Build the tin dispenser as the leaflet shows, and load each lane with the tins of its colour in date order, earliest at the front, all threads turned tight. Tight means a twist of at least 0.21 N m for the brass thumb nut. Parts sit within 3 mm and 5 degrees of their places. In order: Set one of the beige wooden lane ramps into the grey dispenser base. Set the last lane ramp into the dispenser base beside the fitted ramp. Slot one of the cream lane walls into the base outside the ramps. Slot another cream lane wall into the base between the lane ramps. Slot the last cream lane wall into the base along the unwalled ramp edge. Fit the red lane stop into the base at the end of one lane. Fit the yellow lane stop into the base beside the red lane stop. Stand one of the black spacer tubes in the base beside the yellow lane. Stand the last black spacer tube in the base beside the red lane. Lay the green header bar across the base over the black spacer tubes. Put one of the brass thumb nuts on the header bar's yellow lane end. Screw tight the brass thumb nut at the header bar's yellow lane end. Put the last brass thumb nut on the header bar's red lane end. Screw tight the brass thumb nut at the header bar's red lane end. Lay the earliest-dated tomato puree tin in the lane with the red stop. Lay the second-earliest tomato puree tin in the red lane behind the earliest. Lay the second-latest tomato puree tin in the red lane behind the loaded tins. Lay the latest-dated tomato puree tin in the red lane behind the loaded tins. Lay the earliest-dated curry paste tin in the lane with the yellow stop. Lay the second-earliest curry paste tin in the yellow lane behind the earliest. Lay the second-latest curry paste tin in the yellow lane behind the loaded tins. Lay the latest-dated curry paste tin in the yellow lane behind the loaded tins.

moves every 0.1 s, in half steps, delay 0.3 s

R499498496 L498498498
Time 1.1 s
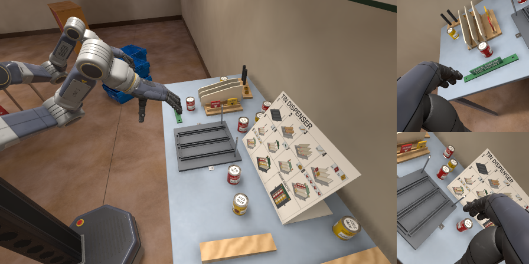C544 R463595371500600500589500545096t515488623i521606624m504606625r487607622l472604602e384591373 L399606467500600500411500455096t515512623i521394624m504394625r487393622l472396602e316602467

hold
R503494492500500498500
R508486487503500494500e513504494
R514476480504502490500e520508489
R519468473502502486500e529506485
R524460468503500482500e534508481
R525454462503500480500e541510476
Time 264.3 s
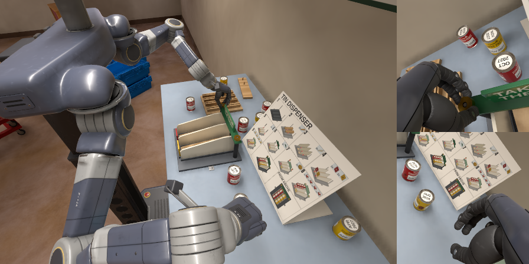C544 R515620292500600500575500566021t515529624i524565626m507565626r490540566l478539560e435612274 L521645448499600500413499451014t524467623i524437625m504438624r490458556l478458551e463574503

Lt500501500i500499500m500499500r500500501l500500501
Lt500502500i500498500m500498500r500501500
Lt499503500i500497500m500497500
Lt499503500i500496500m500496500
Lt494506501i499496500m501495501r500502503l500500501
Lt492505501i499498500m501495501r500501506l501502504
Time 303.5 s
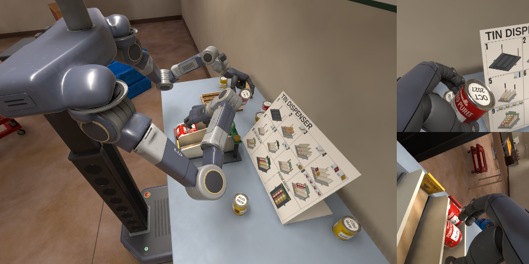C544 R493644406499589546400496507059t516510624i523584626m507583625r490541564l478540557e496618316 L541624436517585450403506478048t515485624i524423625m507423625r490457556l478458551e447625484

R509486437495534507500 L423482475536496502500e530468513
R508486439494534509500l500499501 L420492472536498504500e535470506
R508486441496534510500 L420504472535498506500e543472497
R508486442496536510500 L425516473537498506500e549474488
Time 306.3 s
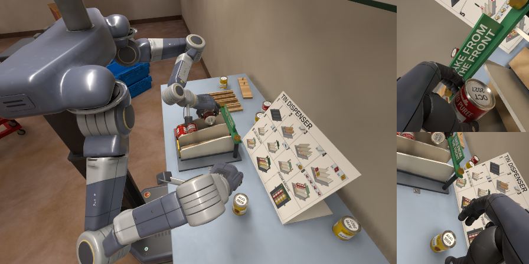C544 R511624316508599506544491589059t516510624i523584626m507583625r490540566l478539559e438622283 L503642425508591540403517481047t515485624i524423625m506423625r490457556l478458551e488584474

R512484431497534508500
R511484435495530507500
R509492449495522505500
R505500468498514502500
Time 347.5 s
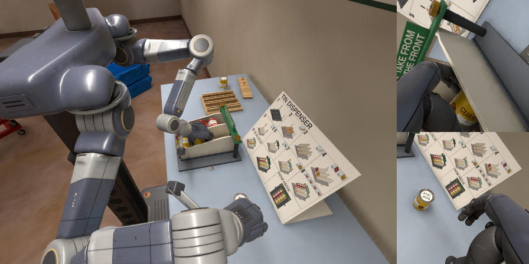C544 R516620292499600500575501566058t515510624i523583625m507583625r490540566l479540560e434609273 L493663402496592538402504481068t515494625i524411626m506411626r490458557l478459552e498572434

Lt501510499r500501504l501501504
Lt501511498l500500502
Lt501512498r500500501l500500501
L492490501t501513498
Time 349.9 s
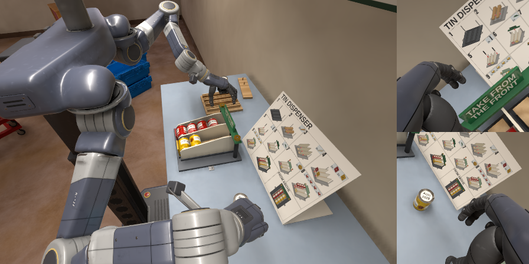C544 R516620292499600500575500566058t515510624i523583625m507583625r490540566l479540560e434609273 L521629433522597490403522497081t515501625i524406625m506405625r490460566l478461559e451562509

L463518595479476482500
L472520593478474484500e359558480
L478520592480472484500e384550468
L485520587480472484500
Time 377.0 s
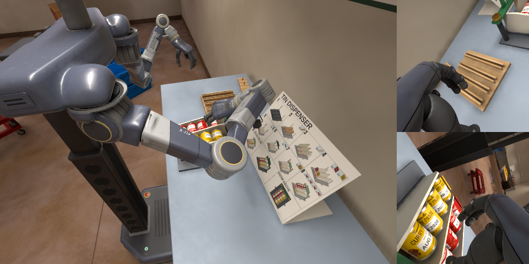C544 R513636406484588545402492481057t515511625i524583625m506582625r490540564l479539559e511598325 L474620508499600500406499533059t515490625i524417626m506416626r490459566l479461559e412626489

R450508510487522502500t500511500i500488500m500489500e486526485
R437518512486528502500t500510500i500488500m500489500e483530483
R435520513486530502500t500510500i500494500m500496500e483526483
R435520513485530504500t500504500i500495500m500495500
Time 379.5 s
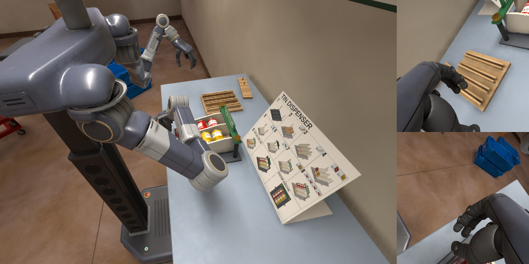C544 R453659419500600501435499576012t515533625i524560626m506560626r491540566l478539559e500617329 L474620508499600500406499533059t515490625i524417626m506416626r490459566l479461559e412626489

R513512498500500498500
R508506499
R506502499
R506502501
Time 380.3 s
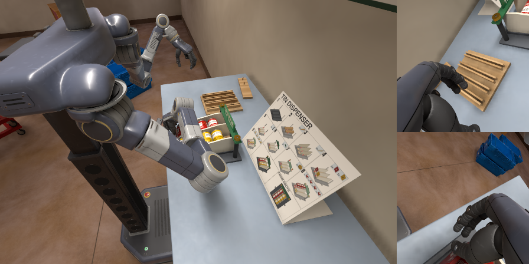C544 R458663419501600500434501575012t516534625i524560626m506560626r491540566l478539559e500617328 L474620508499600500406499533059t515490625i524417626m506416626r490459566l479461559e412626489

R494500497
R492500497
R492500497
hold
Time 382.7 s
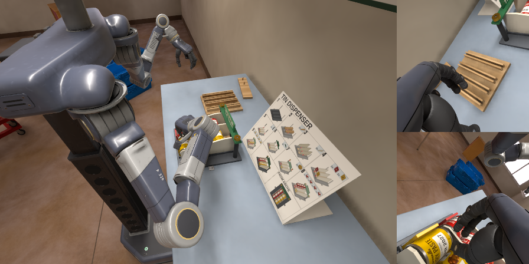C544 R480647395493593537436467569012t515533625i524560626m506560626r491540566l478539559e478615288 L474620508499600500406499533059t515490625i524417626m506416626r490459566l479461559e412626489

R555516449530500505500
R531532471520500503500
R510540490510500502500
R498528498
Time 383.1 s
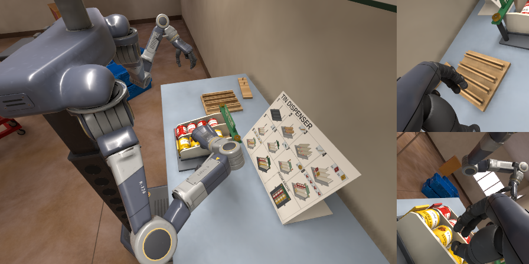C544 R496646383489580560438448558012t515533625i524560626m506560626r491540566l478539559e467619286 L474620507499600500406499533059t515490625i524417626m506416626r490459566l479461559e412626489

R496508499500498500500
R498500500
hold
R498502498
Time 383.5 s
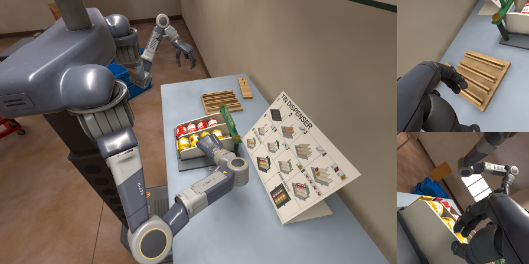C544 R497651382488576563438444555012t515533625i524560626m506560626r491540566l478539559e465622287 L474620508499600500406499533059t515490625i524417626m506416626r490459566l479461559e412626489

R498518498
R498534500
R497534504500502500500
R497524506
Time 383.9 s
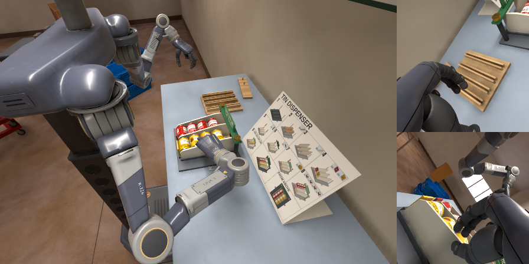C544 R497653382487577563438444555012t515533625i524560626m506560626r491540566l478539559e466622288 L474620508499600500406499533059t515490625i524417626m506416626r490459566l479461559e412626489

R497510506
R497502508
R496500510
R496498510
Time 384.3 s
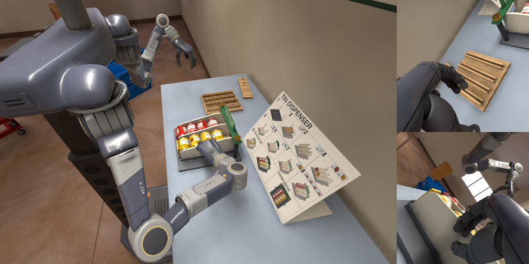C544 R497659383488576563439444556012t515533625i524560626m506560626r491540566l478539559e465624289 L474620508499600500406499533059t515490625i524417626m506416626r490459566l479461559e412626489

R497498506
hold
R499496494
R500490490
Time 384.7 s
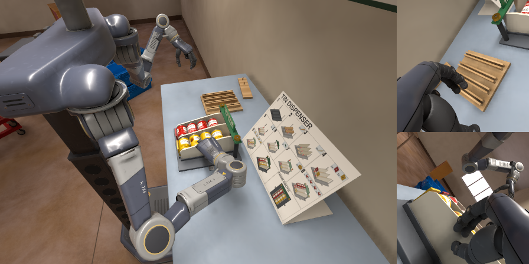C544 R497658385488577563439444556012t515533625i524560626m506560625r491540566l478539559e466624290 L474620508499600500406499533059t515490625i524417626m506416626r490459566l479461559e412626489

R500476490
R499464494
R499464496e503494494
R499470496e503496496
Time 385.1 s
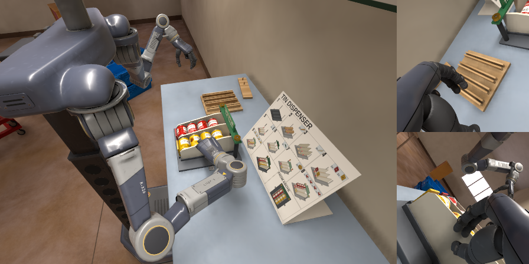C544 R497656384488577563439444556012t515533625i524560626m506560625r491540566l478539559e466623289 L474620508499600500406499533059t515490625i524417626m506416626r490459566l479461559e412626489

R499484496e502496498
R498494498e502498500
Re502500500
hold
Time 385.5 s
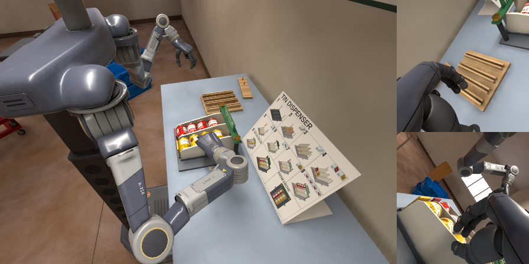C544 R497650383488577563439444556012t515533625i524560626m506560625r491540566l478539559e466622288 L474620508499600500406499533059t515490625i524417626m506416626r490459566l479461559e412626489

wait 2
Re494512511
Re481534529
Re472546544
Re471546550
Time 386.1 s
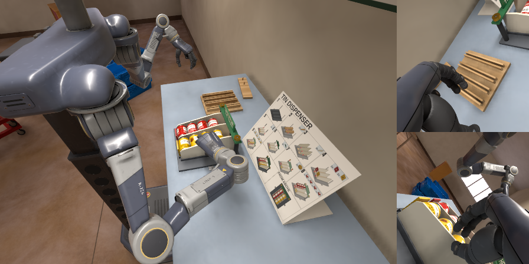C544 R497650383488577563439444556012t515533625i524560626m506560625r491540566l478539559e465623288 L474620508499600500406499533059t515490625i524417626m506416626r490459566l479461559e412626489

Re475542553
Re479538553
Re480534555
R498492498498500500500t500493500i500507500m500507500e487522542 Lt500507500i500492500m500492500
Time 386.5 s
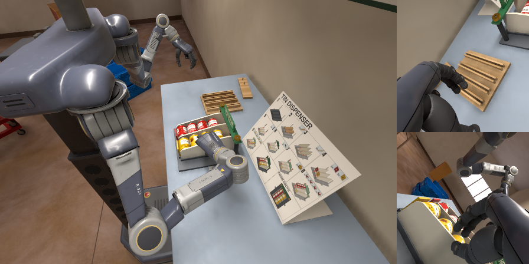C544 R497650383488576563439444556012t515533625i524560626m506560625r491540566l478539559e458633299 L474620508499600500406499533059t515490625i524417626m506416626r490459566l479461559e412626489

R499472494498502500500t500485500i500515500m500516500e497506516 Lt500516500i500484500m500484500
R501462480496508501500t500478500i500521500m500519500e495500495 Lt501520499i500482500m500479500
R506468454491518505500t500474500i500525500m500522501e477502494 Lt501516498
R507474434488528508500t500473500i500527500m500526500e463506504 Li500493498
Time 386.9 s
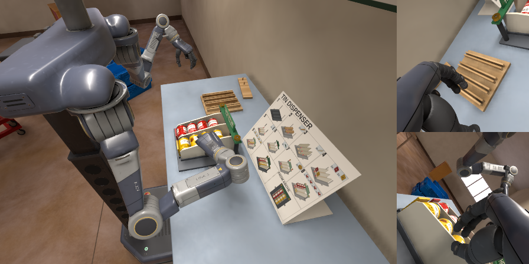C544 R497648383488577563439444557018t515530625i524563626m506563625r491540566l478539559e455638307 L474620508499600500406499533066t515493625i524413626m506413626r490459566l479461559e412626489

R508478430488530510500t500476498i500524498m500527499e463506504 Lt500503499
R509478433488530510500t500484498 Li500497499
R511480433486532508500
R509480435486532508500
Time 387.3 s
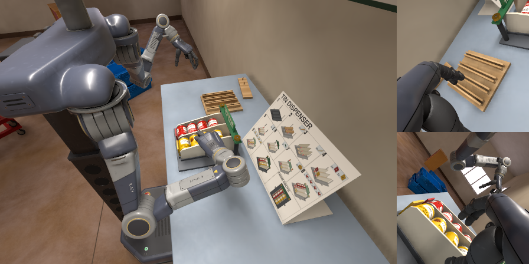C544 R499642372495581559452446569080t515499625i524596626m507593626r491540566l478539559e448639307 L474620508499600500406499533096t515512623i524398625m506394626r490459566l479461559e412626489

R509480437486530510500i500501500
R509480437486530510500
R509480437486530508500
R508480439488530508500
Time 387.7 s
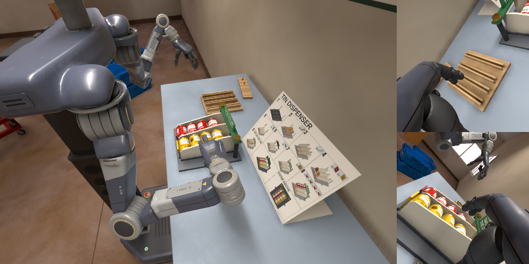C544 R502637357502586551474452584096t515488623i524605624m507606625r491540566l478539559e443638305 L474620508499600500406499533096t515512623i524395625m506394626r490459566l479461559e412626489

R510482439488530510500
R510482441486532510500
R510480441486532508500
R508480439486530508500
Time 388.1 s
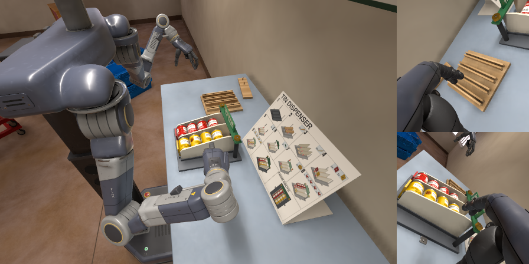C544 R505633343507591541498459591096t515488623i524606624m507606625r491540566l478539559e441635300 L474620508499600500406499533096t515512623i524395624m506394626r490459566l479461559e412626489

R508482439486530510500
R510482439486532510500
R512480439486532508500
R510480439486530508500
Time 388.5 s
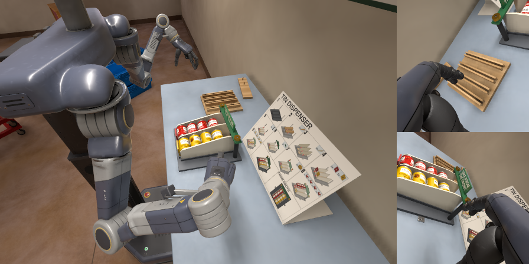C544 R508629329509595529523470593096t515488623i524606624m507606625r491540566l478539559e439631294 L474620508499600500406499533096t515512623i524395624m506394626r490459566l479461559e412626489

R511480437486530508500
R511480435486532508500
R511480435486532508500
R511480435488530508500
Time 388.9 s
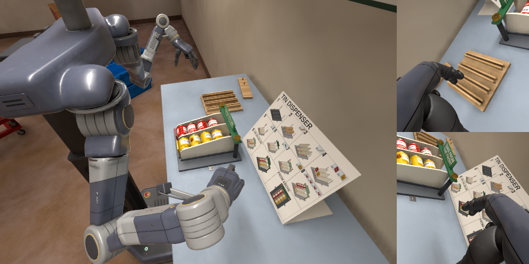C544 R510625315507598516547482587096t515488623i524606624m507606625r491540566l478539559e438626286 L474620507499600500406499533096t515512623i524395624m506394626r490459566l479461559e412626489

R511482437488528508500
R509486445488524508500
R507494461491518505500
R502500478493510503500
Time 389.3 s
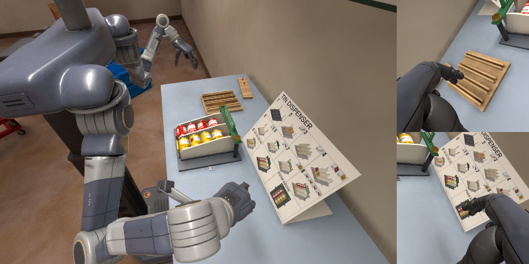C544 R514621300504600506567493574096t515488623i524606624m507606625r491540566l478539559e438619280 L474620507499600500406499533096t515512623i524395624m506394626r490459566l479461559e412626489

R500500490498504502500
hold
hold
hold
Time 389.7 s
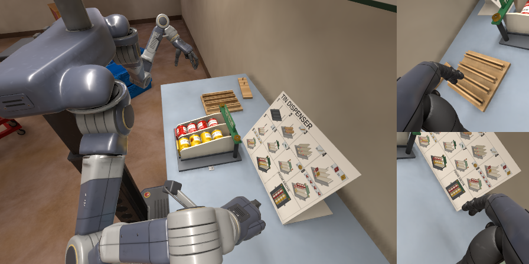C544 R515620292500600500575500566096t515488623i524606624m507606625r491540566l478539559e439616277 L474620507499600500406499533096t515512623i524395624m506394626r490459566l479461559e412626489

hold
R496500501
R495500503
hold
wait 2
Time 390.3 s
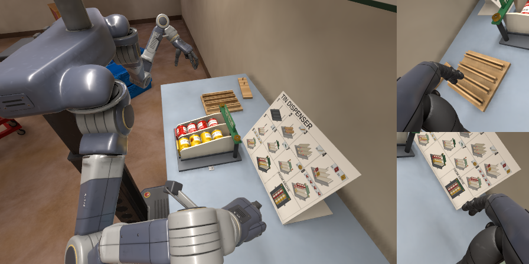C544 R515620292500600500575500566096t515488623i524606624m507606625r491540566l478539559e438616278 L474620507499600500406499533096t515512623i524395624m506394626r490459566l479461559e412626489

hold
hold
hold
hold
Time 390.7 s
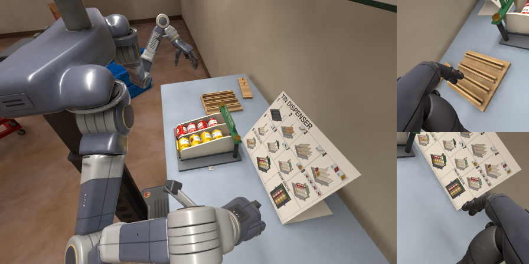C544 R515620292500600500575500566096t515488623i524606624m507606625r491540566l478539559e438616278 L474620507499600500406499533096t515512623i524395624m506394626r490459566l479461559e412626489

hold
hold
hold
hold
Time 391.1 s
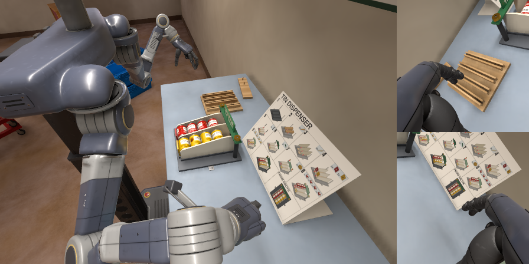C544 R515620292500600500575500566096t515488623i524606624m507606625r491540566l478539559e438616278 L474620507499600500406499533096t515512623i524395624m506394626r490459566l479461559e412626489

hold
hold
hold
hold
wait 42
done
